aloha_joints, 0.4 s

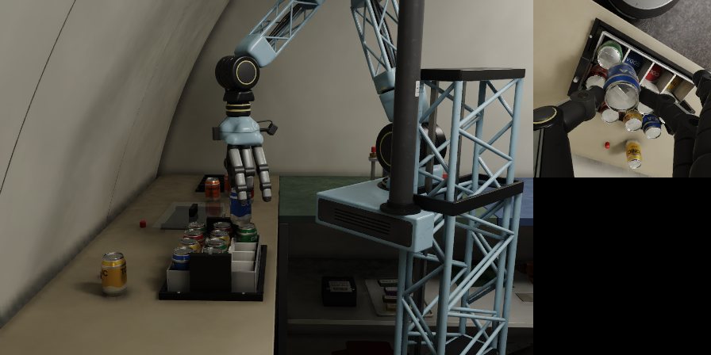R joints 5 18 74 129 -22 48 -79, 279 391 1049, -2 0 -100, -95 30 2, 42, tips 0 -34 176, 30 95 176, 0 32 178, -30 94 176. Torso joints 495. Base. Camera -754 1198 1362, 74 -64 -22, -65 -76 0
[0.096, 0.320, 1.293, 2.258, -0.388, 0.843, -1.380, 0.28, 0.000, -0.034, 0.176, 0.030, 0.095, 0.176, 0.000, 0.032, 0.178, -0.030, 0.094, 0.176, 0.495, 0.000, 0.000, 0.000]

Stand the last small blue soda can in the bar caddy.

[0.012, 0.389, 1.300, 2.281, -0.475, 0.830, -1.472, 0.18, 0.000, -0.024, 0.174, 0.030, 0.095, 0.177, 0.000, 0.016, 0.174, -0.030, 0.094, 0.176, 0.495, 0.000, 0.000, 0.000]
